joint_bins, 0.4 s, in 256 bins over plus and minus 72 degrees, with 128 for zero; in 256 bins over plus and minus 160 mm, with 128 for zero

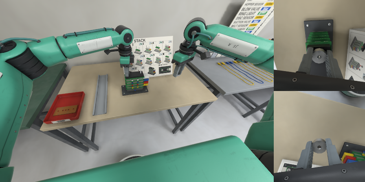R joints 107 62 -90 114 -76 101 -151, 502 -317 191, 0 0 -100, -41 91 0, 26. L joints 102 9 -93 79 102 -92 -33, 610 -46 155, 0 1 -100, 98 -22 0, 26. Torso joints 529. Base. Camera 134 -15 499, 67 -13 -73, -19 -98 0

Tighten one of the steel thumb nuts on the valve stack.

128 128 128 128 128 128 128 1 125 128 132 128 125 125 43 0 127 128 128 128
